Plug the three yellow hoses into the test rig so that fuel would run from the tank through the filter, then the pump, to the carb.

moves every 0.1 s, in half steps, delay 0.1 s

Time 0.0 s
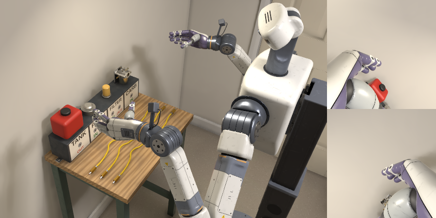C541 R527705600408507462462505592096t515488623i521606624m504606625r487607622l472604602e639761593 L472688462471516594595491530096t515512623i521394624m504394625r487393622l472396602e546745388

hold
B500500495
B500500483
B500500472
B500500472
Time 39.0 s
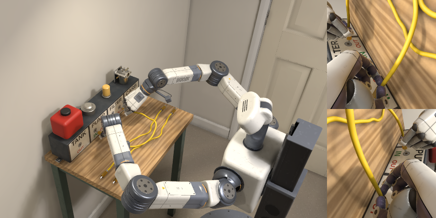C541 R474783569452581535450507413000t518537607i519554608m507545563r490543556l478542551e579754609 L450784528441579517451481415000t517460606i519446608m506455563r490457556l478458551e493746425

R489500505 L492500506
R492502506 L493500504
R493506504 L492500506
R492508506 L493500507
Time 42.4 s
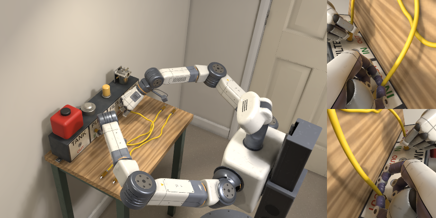C541 R470784571452581535450508414000t519538606i523554608m507545563r490543556l479541551e576755608 L447784531441579517451481415000t517460606i519446608m506455563r490457556l478458551e492745429

R502490499t500490503i497511501m500500506l500499504 L502490499t501512502i499489500m500500505r500501505
R505484497t500494501m500500504r500500502 L503486498i499493500m500499506l500500502
R512480497502508499500t500498499i500502500r500500502l500500502 L506480491500494500500t500502499i500498500r500500502l500500502
R521474498503524501500t500501499r500500502l500499502e518456495 L512474482501478502500r500500502
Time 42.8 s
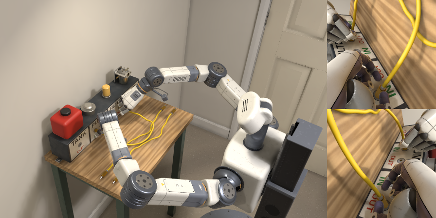C541 R470782570452581535450508413011t518528608i517565608m507544573r490541562l479540557e576754607 L447782530441579517451481415011t518472607i518435608m506456571r490459563l479460556e493745429

R533470502501540502500i500499500r500500502l500500502e530440494 L516470470503460505500i500501500r500500502l500500502
R548468506501550502500r500500502l500500501 L520468455506448506500r500500502
R559474513504554502500 L518474442505444504500r500500502e534470458
R567482517504556502500r500499501 L516482431505442504500r500501501l501501501e533480456
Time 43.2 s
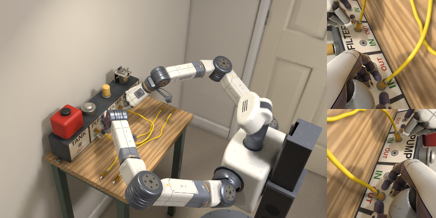C541 R477776571462580547430508429010t518529607i518565608m507544574r490541565l478539559e582744606 L450776524437577503474482405011t518471606i518435608m506456574r490459565l478460559e498739423

R571490522503558501500 L514490428505442504500
R574494527503558501500 L514494425506442506500
R574500527503558501500 L512500424506442506500
R573508526503558501500e522464485 L512508424505442504500
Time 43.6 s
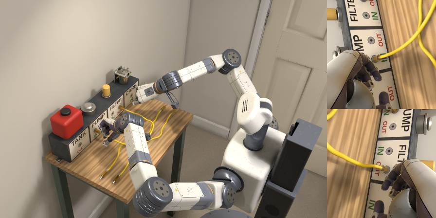C541 R493774577483578561407508463010t518529607i517565608m507544574r490540566l478539559e590733605 L453773507438575479516486402011t518471606i518435608m506456574r490460566l479461560e505735414

R568518526503558501500e515468483 L510520426507442503500
R565530524503558501500e504478481 L510532433505442504500
R554544519503558501500e487488480 L508544444505442504500
R538552513503558501500e466496475 L506550462505442504500e489490527
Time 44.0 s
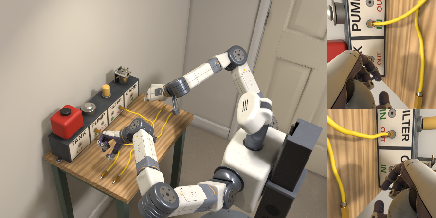C541 R509777583508577564400507505010t518529607i517565608m507544574r490540566l478539559e594727602 L456777491449575459555492417011t518471606i518435608m506456574r490460566l479461560e509735410

R521552510503554501500e455504470 L503552476505446504500
R509544503503544501500 L502544489502454503500
R503530501502532499500 L501530497501466502500
R502514499500516500500
